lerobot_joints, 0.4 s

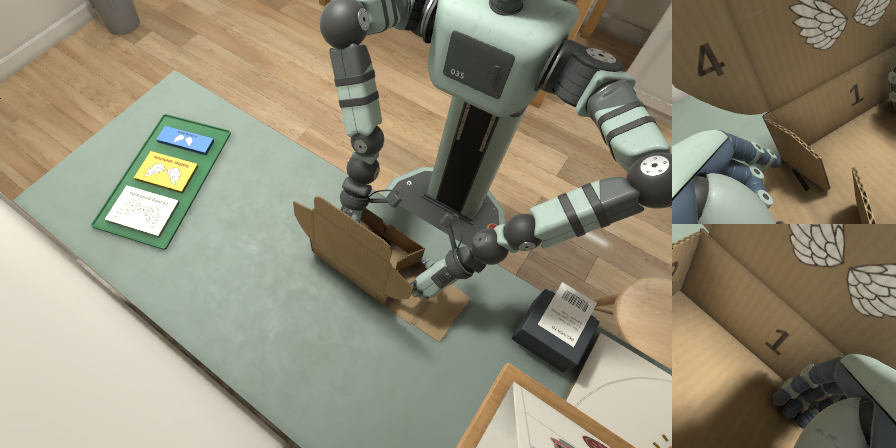R joints 120 1 30 102 24 19 14, 545 -42 867, 2 21 -98, 100 -8 1, 44, tips 13 12 104, 18 68 105, 3 68 105, -11 69 102. L joints 110 42 45 104 13 8 -29, 541 115 888, -7 -48 -87, -99 12 2, 61, tips 14 11 103, 13 -89 104, 5 -36 62, -9 -34 56. Torso joints 719. Base. Camera 952 234 1878, -38 -30 -88, -58 82 -3
{"right_j1.pos": 120.3, "right_j2.pos": 1.1, "right_j3.pos": 30.2, "right_j4.pos": 102.3, "right_j5.pos": 24.4, "right_j6.pos": 19.4, "right_j7.pos": 14.0, "right_grip.pos": 54, "right_thumb_x.pos": 13.2, "right_thumb_y.pos": 11.5, "right_thumb_z.pos": 104.0, "right_index_x.pos": 17.6, "right_index_y.pos": 67.6, "right_index_z.pos": 105.1, "right_middle_x.pos": 3.4, "right_middle_y.pos": 68.0, "right_middle_z.pos": 105.4, "right_ring_x.pos": -10.8, "right_ring_y.pos": 69.1, "right_ring_z.pos": 102.3, "left_j1.pos": 109.6, "left_j2.pos": 41.9, "left_j3.pos": 44.9, "left_j4.pos": 104.4, "left_j5.pos": 13.4, "left_j6.pos": 8.0, "left_j7.pos": -28.6, "left_grip.pos": 76, "left_thumb_x.pos": 13.8, "left_thumb_y.pos": 10.9, "left_thumb_z.pos": 103.0, "left_index_x.pos": 12.9, "left_index_y.pos": -89.1, "left_index_z.pos": 103.8, "left_middle_x.pos": 4.8, "left_middle_y.pos": -36.4, "left_middle_z.pos": 62.3, "left_ring_x.pos": -8.6, "left_ring_y.pos": -33.9, "left_ring_z.pos": 55.9, "t1.pos": 719.2, "forward.pos": 0.0, "left.pos": 0.0, "turn_left.pos": 0.0}

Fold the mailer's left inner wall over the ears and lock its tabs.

{"right_j1.pos": 118.5, "right_j2.pos": 1.3, "right_j3.pos": 29.7, "right_j4.pos": 100.9, "right_j5.pos": 23.3, "right_j6.pos": 17.5, "right_j7.pos": 12.9, "right_grip.pos": 62, "right_thumb_x.pos": 13.1, "right_thumb_y.pos": 11.5, "right_thumb_z.pos": 104.0, "right_index_x.pos": 17.7, "right_index_y.pos": 67.6, "right_index_z.pos": 105.0, "right_middle_x.pos": 2.6, "right_middle_y.pos": 81.1, "right_middle_z.pos": 108.4, "right_ring_x.pos": -9.8, "right_ring_y.pos": 68.2, "right_ring_z.pos": 102.3, "left_j1.pos": 111.1, "left_j2.pos": 44.2, "left_j3.pos": 43.8, "left_j4.pos": 103.5, "left_j5.pos": 13.5, "left_j6.pos": 4.9, "left_j7.pos": -30.1, "left_grip.pos": 76, "left_thumb_x.pos": 12.9, "left_thumb_y.pos": 10.8, "left_thumb_z.pos": 103.1, "left_index_x.pos": 13.0, "left_index_y.pos": -89.4, "left_index_z.pos": 104.0, "left_middle_x.pos": 4.8, "left_middle_y.pos": -36.4, "left_middle_z.pos": 62.2, "left_ring_x.pos": -8.3, "left_ring_y.pos": -33.6, "left_ring_z.pos": 56.3, "t1.pos": 718.4, "forward.pos": 0.0, "left.pos": 0.1, "turn_left.pos": 0.0}
